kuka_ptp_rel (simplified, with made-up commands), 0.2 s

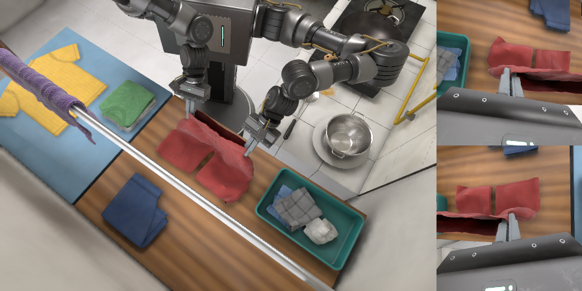R joints 140 -12 -109 121 -62 5 55, 429 26 945, 52 -2 -85, -21 -97 -10, 2. L joints 121 54 -105 129 -60 -5 -41, 521 241 945, 50 -32 -81, -49 -87 4, 2. Torso joints 577. Base. Camera 841 224 1751, -37 -9 -93, -22 98 -1

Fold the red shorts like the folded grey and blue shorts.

R: PTP_REL {A1 -2.41, A2 -1.02, A3 0.52, A4 1.69, A5 1.25, A6 -1.79, A7 2.69}
R: GRIP(0.0)
L: PTP_REL {A1 -0.63, A2 1.58, A3 -2.25, A4 2.57, A5 0.71, A6 -0.64, A7 -0.48}
L: GRIP(0.0)
